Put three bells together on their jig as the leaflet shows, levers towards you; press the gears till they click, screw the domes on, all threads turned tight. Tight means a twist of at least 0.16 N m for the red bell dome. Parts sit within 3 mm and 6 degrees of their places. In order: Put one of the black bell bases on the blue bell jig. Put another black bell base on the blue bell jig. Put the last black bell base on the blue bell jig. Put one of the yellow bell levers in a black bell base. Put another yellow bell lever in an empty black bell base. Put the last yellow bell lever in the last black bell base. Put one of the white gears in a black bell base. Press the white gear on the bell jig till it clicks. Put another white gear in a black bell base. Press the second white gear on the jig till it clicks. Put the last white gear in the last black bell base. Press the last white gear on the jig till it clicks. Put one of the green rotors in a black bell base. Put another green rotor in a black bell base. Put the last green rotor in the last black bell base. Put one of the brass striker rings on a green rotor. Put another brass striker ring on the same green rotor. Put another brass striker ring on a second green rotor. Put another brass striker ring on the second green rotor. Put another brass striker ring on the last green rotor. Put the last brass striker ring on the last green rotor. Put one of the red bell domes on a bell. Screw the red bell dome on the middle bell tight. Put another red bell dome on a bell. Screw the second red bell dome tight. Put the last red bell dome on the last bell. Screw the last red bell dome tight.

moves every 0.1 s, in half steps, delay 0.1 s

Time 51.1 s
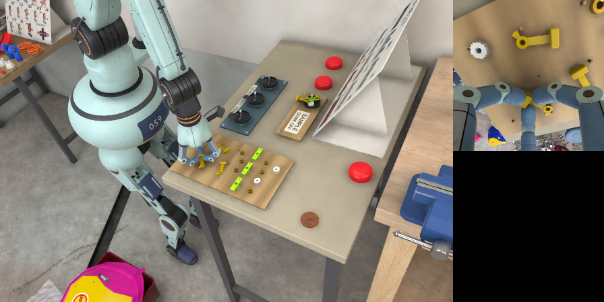C546 R455682424500600500515500401010t500487631i511507632m488507632e432540449

R532452558500482500500
R545456582500472500500
R552460596502466501500
R556462600502464501500
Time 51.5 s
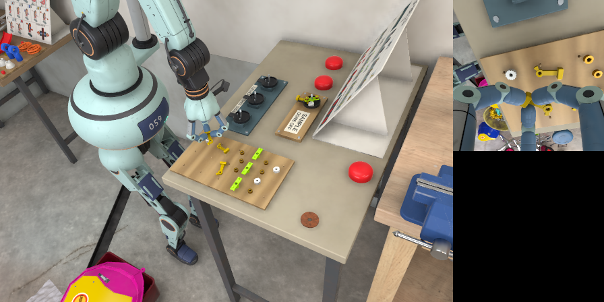C546 R465672442499600500536500407010t500487631i511507632m488507632e430533463

R557466603503464499500
R557472603503464499500
R559484608503462499500t500510494i486491488m515492488
R561496609503462499500
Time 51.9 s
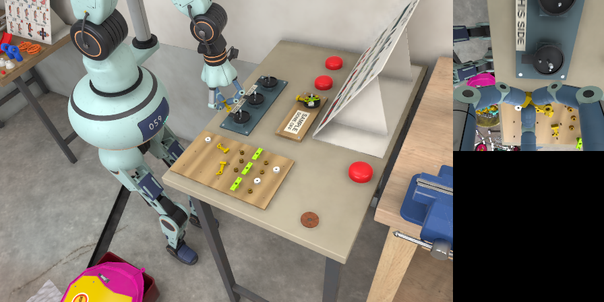C546 R478667465500600500560500420010t500487631i511507632m488507632e430531474

R563504610503462499500
R562506607503464499500
R560510606503464499500
R559514604503466499500
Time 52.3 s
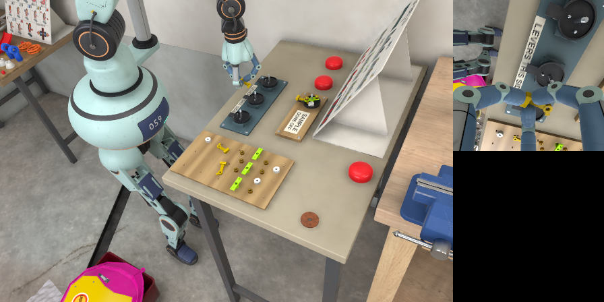C546 R489668486500600500578500437010t500487632i511507632m488507632e439534482

R551518589503472499500
R540522570503480499500
R524526543503490499500
R510524520
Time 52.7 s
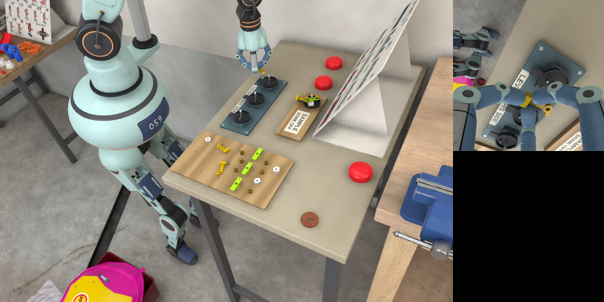C546 R497673501499600500586501449010t500487632i511507632m488507632e447540489

R504514506
hold
hold
hold
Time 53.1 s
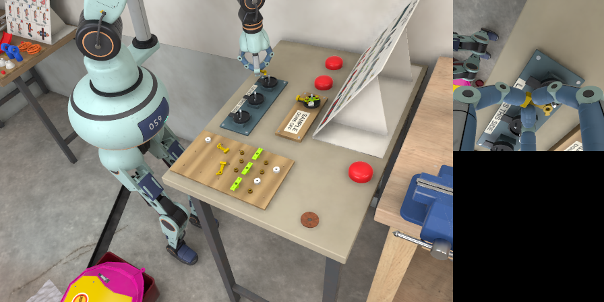C546 R498674502500600501586501449010t500487632i511507632m488507632e448541489

R502504501
R501510503500504500500
R501512503
R501512503500504500500
R501510503500504500500
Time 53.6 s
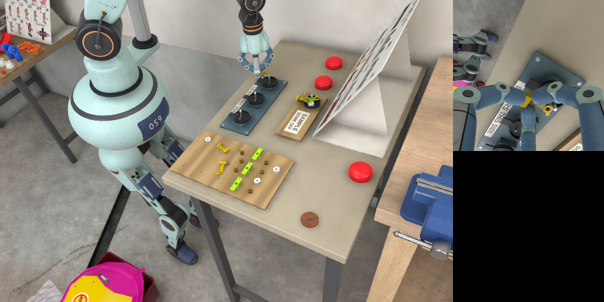C546 R498676503500600501585501448010t500487632i511507632m488507632e450542490

R500510504500504500500
R499510502
R500512500
R500512500
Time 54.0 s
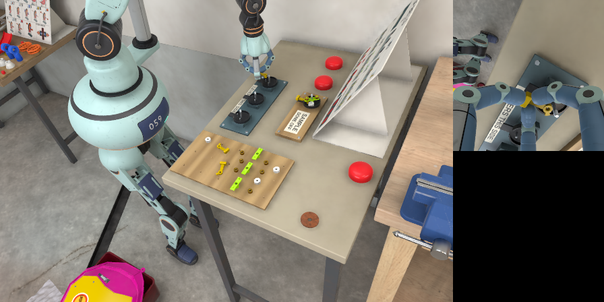C546 R498679503500600501584501446010t500487632i511507632m488507632e452543490

R500512500
R500510500
R500510500
R500512500
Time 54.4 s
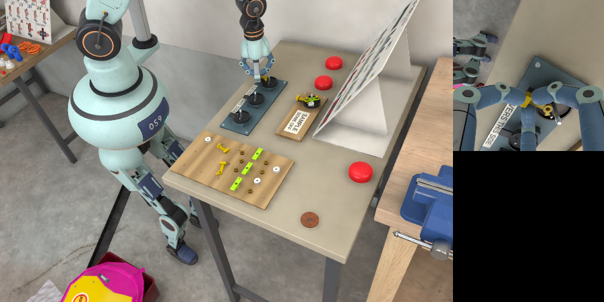C546 R498681503500600501584501446010t500487632i511507632m488507632e453545490

R500512500
R500508500
hold
hold
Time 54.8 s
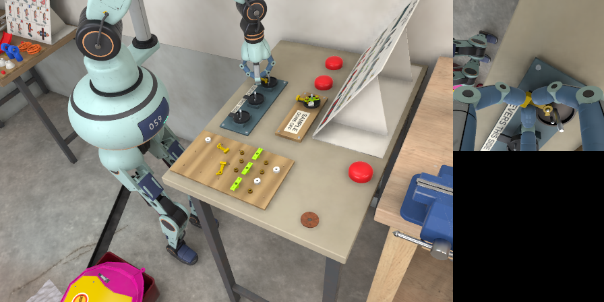C546 R498683503500600501584501446010t500487632i511507632m488507632e454546491

Rt500508496i487492490m514494490
Rt500503498i494496496m506497496
Rt500499500i501500500m499500500
Rt500497500i502501500m498501500
Rt500497500i503502500m497502500
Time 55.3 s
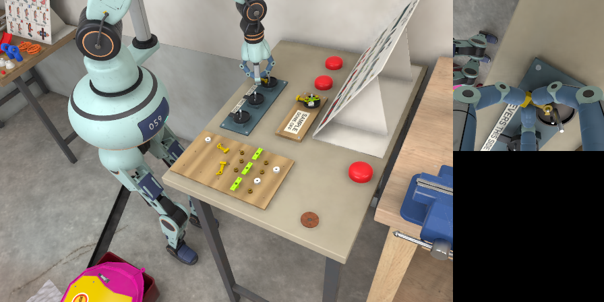C546 R498683503500600501584501446012t500486632i512507632m488507632e454546491

hold
Ri502501500
Rt500499500
hold
Rt500499501
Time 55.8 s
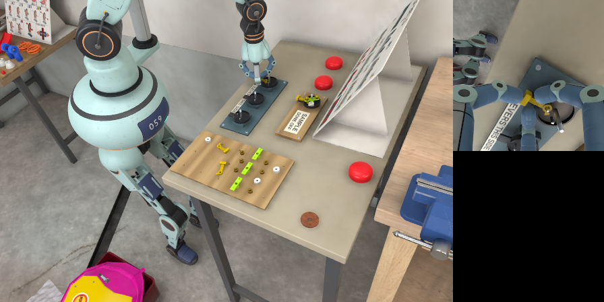C546 R498683503500600501584501446018t500483633i515508632m485509632e454546491

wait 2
R500492500
R500482500
R500472500
R499464497
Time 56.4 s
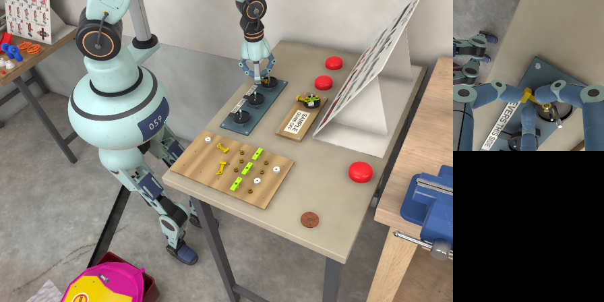C546 R498681503500600501584501446018t500483633i515508632m485509632e452544490

R492452480500496500500
R482448458500490500500
R471458426500478500500
R462476400499468502500
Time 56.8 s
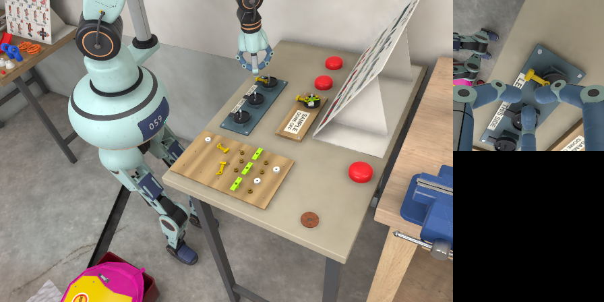C546 R496670497500600501587500451018t500483633i515508632m485509632e443537485

R458486389499462502500
R457492386498460499500
R457496386498460499500
R455500385499460502500
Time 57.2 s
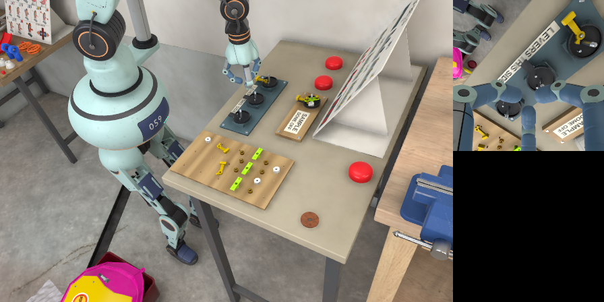C546 R485667469501600501598499481018t500483633i515508632m485509632e435533475

R457504386499460502500
R457510386497460501500
R460524390497462501500
R463538398497464501500
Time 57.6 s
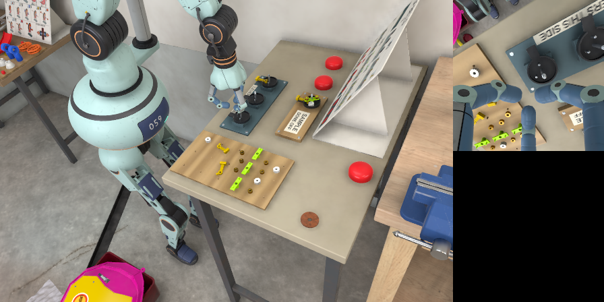C546 R476670444500600501599500511018t500483633i515508632m485509632e433534465

R468542414497470501500
R475542432497480501500
R486534460498490499500
R493526481
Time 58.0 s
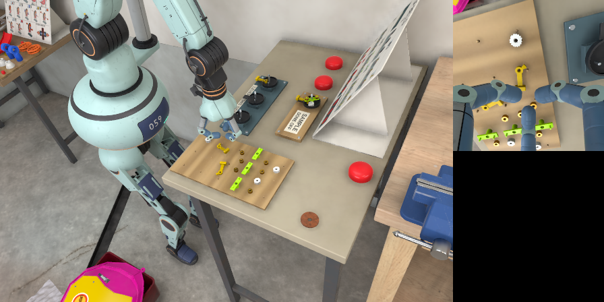C546 R471678429500600501596500527018t500483633i515508632m485509632e436539455

R498514495
hold
R500502500
hold
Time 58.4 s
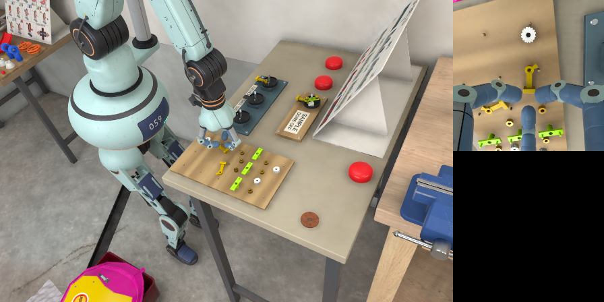C546 R470680428500600500596500527018t500483633i515508632m485509632e437541454

hold
hold
R500506500500498500500
R500514500
R503520499
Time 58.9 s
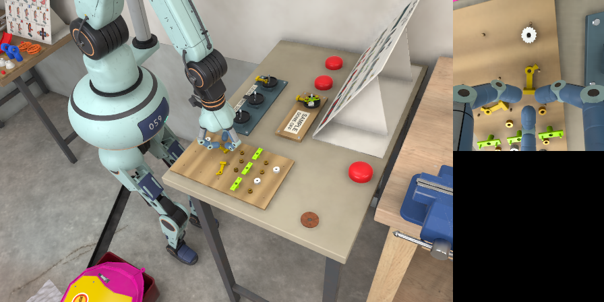C546 R470682428500600500596500528018t500483633i515508632m485509632e438542454

R503522499499498502500
R502522501
R502518501500500500500
R500514500
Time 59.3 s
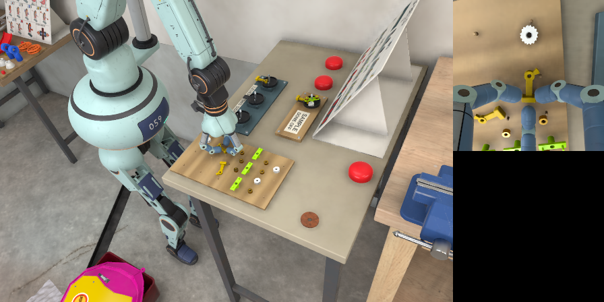C546 R471686428499600500596500528018t500483633i515508632m485509632e441545452

R500510500
R500504500
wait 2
R500502500
R501504498
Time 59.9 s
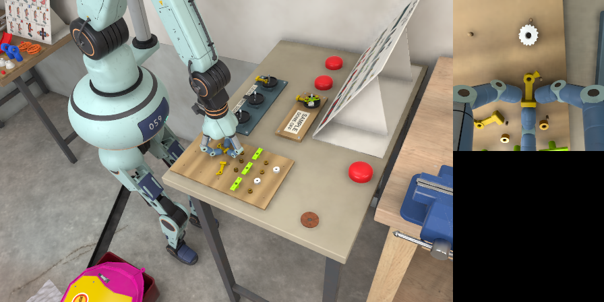C546 R471688428500600500596500528019t500482632i515509632m485509632e442545451

R501504498t500499500
R500500500i501501501m499500501
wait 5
Rt500505500i496498500m504498500
hold
Rt500505500i496497500m504498500
Rt500504500i496497500m502499500
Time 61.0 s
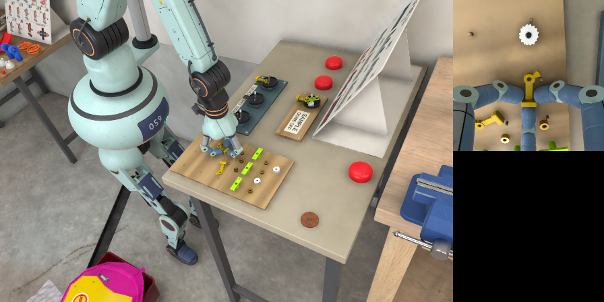C546 R471688428500600500596500528012t500486633i512507633m488507632e442545451

R500502500t500501499i497498498m503498498
Rt500505495i491495493m509494493
Rt500509492i486493488m515491488
Rt500510492i486493488m515492488
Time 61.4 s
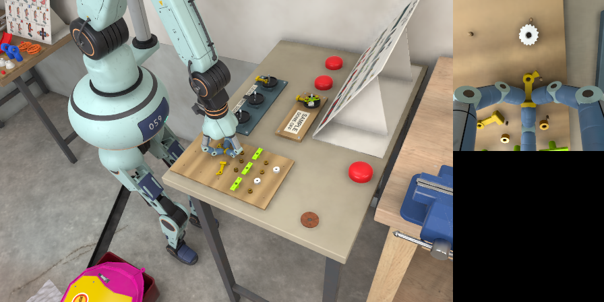C546 R471688428500600500596500528010t500487632i511506632m488507632e442546451

hold
Rt500510493
hold
hold
R500490500
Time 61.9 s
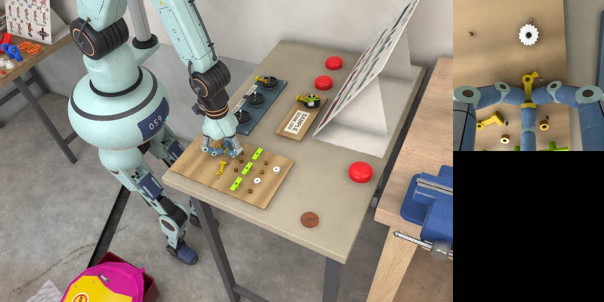C546 R471688428500600500596500528010t500487632i511506632m488507632e442546451

R501478503500504500500
R503462512500518500500
R508450526500536500500
R511450543500564500500
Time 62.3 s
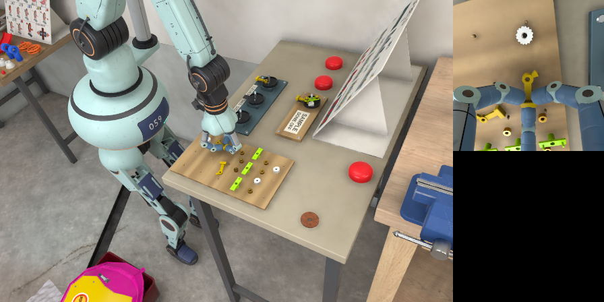C546 R472680431500600500599500514010t500487632i511506632m488507632e438540456

R514456553500590500500
R516462559499602502500
R518464560499608502500
R519470562500610500500
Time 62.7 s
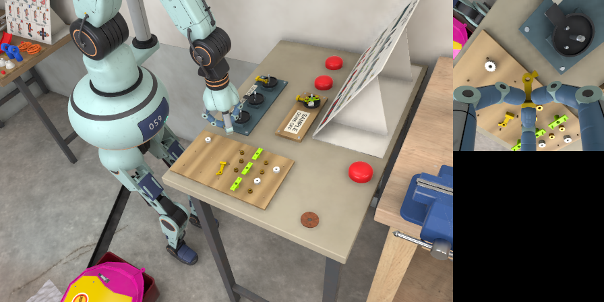C546 R475672442499600500588500452010t500487632i511506632m488507632e433534465

R518476564501610498500i485494488m514491489
R518486564500610500500
R519496567502610501500
R520502569500612500500
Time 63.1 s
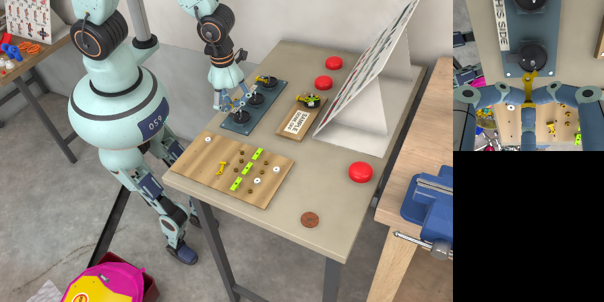C546 R479667457499600500524500403010t500487632i511506632m488507632e432532472

R520504569500610500500
R520508569501608498500
R519510567501604498500
R519516562500590500500
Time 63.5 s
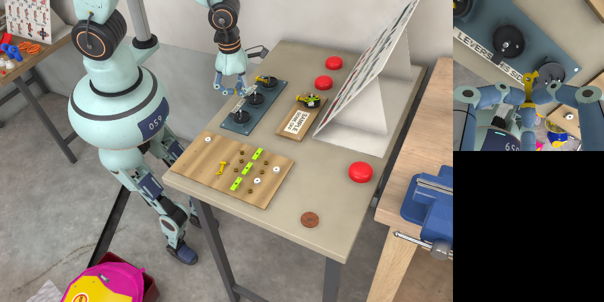C546 R483669474500600500437500422010t500487632i511506632m488507632e435533477

R517524557500572500500
R510526538501544498500
R505522518503518499500
R499514506
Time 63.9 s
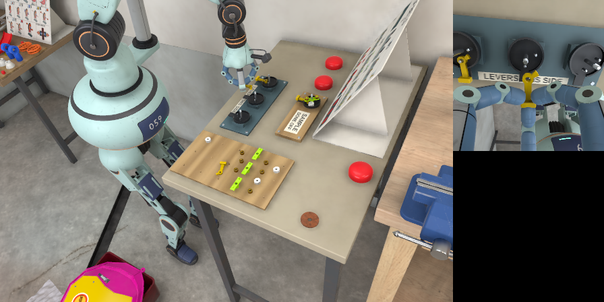C546 R486673483500600500414500449010t500487632i511506632m488507632e441536480

R499504502500502500500
R500500500
hold
hold
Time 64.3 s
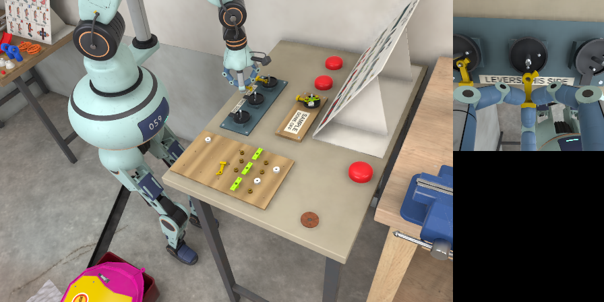C546 R486675483500600501413500450010t500487632i511506632m488507632e442536480

R500504500i484495488
R500510500500502500500
R502512501
R503512499500504500500
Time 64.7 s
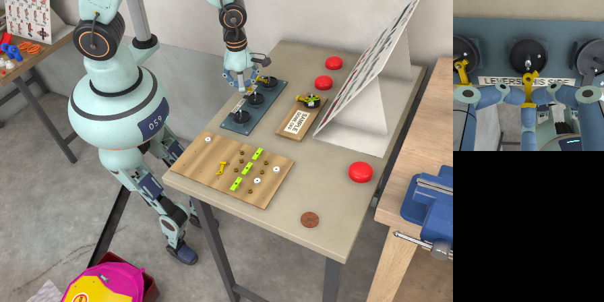C546 R486677483500600501413500451010t500487632i511506632m488507632e443537480

R503510499
R500510500501502498500
R500512500
R500512500
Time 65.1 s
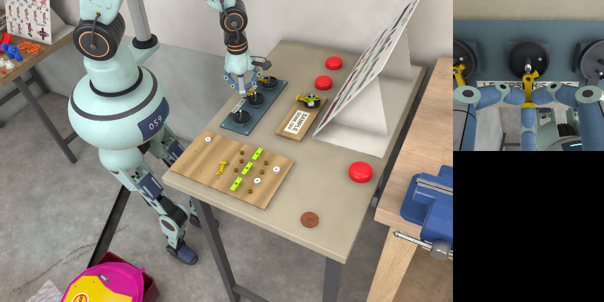C546 R486679483500600501412501453010t500487632i511506632m488507632e445539480

R500510500
R500510500
R500512500
R500512500
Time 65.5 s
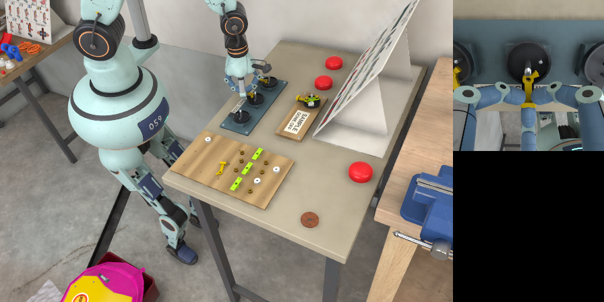C546 R486681483500600501412501453010t500487632i511506632m488507632e447540480

R500510500
R500510500
R500506500
hold
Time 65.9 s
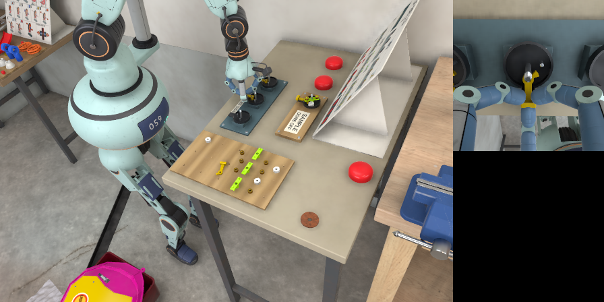C546 R486683483500600501412501453010t500487632i511506632m488507632e449541480

hold
Rt500505497i491498495m508495495
Rt500501500i499500500m501500500
Rt500498500i502501500m498501500
Rt500496500i504502500m497502500
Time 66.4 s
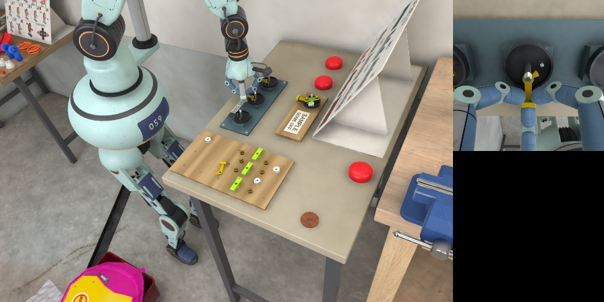C546 R486683483500600501412501453012t500486632i512506632m487507632e449541480

hold
Ri502501500
Rt500499500i501501500
Rt500499500i501501500
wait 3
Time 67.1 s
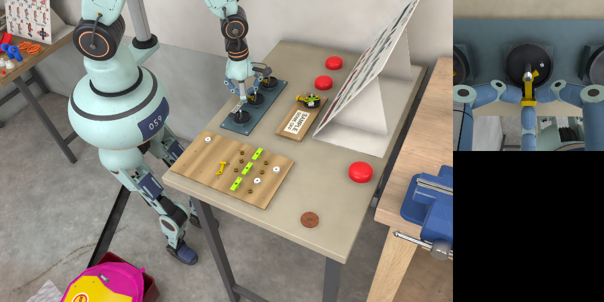C546 R486683483500600501412501453019t500483632i515509632m485508632e449541480

R500492500
R500482500
R500470500
R497462496
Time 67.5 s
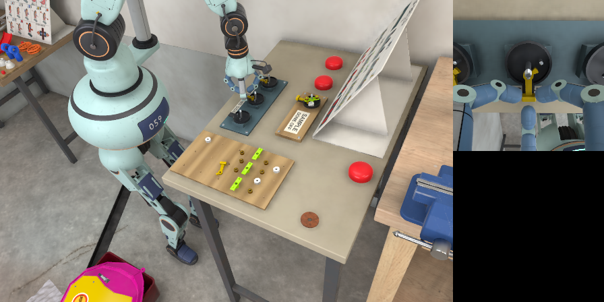C546 R486678483501600501412501453019t500483632i515509632m485508632e446539480

R493452477499494502500
R488448452499486502500
R479458419500474500500
R471476393500462500500
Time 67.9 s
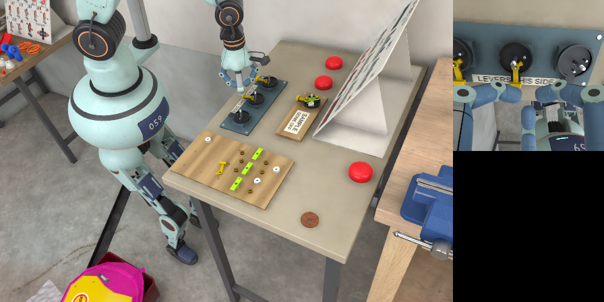C546 R483669469501600501420501440019t500483632i515509632m485508632e436533476

R469490381500456500500
R469496376500454500500
R469508379499454502500
R469520379499454502500
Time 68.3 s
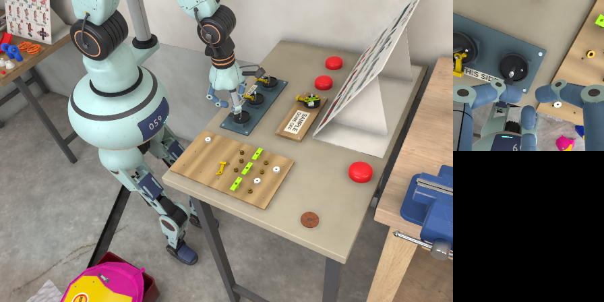C546 R477668446500600502442502419019t500483632i515509632m485508632e432534466

R470528383497456501500
R470532388497458501500
R475536404498466499500
R483536425498476499500
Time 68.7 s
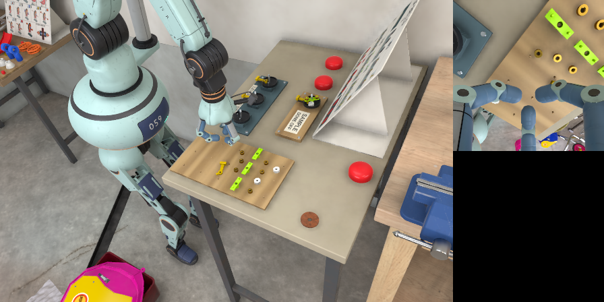C546 R470676420500600502470502405019t500483632i515509632m485508632e434539453

R489532455497486501500
R494526480
R499516493
hold
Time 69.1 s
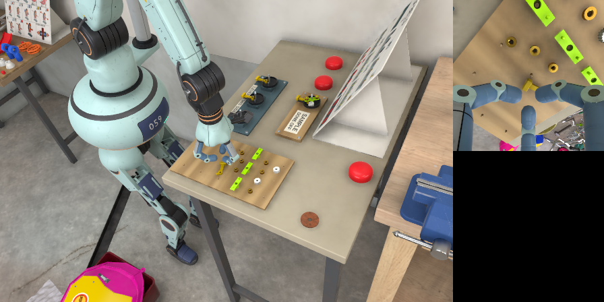C546 R469681415500600501474501403019t500483632i515509632m485508632e437543448

R500500500
hold
hold
R500508500500498500500
R500516500
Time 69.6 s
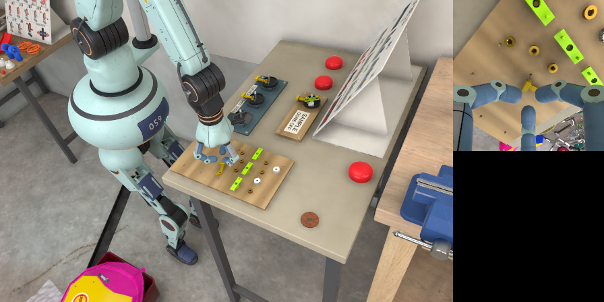C546 R469682415500600500475500403019t500483632i515509632m485508632e437544448

R500520500
R500520500501498498500
R500520500
R500518500
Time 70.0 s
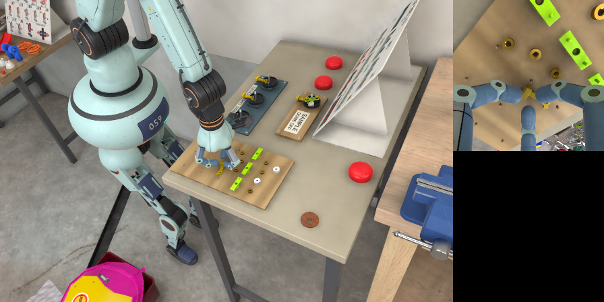C546 R469686415500600501476501403019t500483632i515509632m485508632e439546445

R500514500
R500508500
R500504500
hold
